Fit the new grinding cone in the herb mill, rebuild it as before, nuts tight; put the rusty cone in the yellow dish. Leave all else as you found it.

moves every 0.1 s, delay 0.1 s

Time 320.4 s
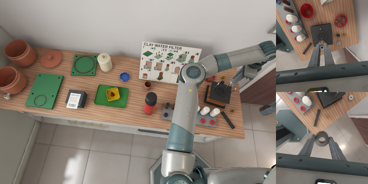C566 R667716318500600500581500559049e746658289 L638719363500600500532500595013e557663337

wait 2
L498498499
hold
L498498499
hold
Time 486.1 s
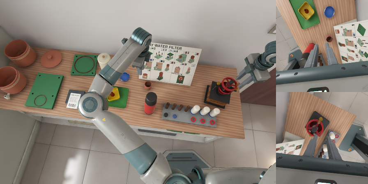C566 R636706353500600501512501401033e713647319 L504710372500600500532500595025e457663304

hold
hold
hold
hold
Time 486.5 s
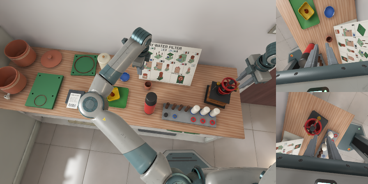C566 R635706351500600500512500401033e714646319 L504711372500600500532500595025e457663304

hold
hold
hold
hold
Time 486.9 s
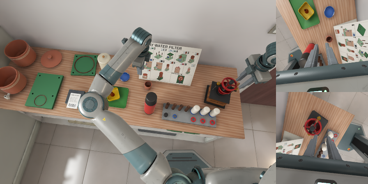C566 R635706351500600500512500401033e714646319 L504711372500600500532500595025e457663304

hold
hold
hold
hold
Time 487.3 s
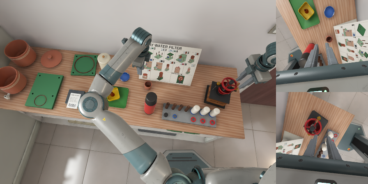C566 R635706351500600500512500401033e714646319 L504711372500600500532500595025e457663304

done
